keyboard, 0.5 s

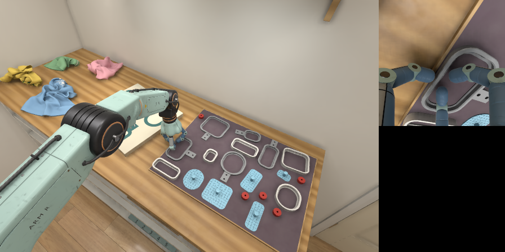R -42 715 565, 11 99 -8, 84 -14 -52, 23, tips 0 -20 133, 17 10 133, -17 10 133. Base. Camera 1551, 3 72 69, 100 -4 0

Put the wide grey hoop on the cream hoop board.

> f6 x9 thumb 0 5 0 index -4 -3 0 middle 4 -3 0
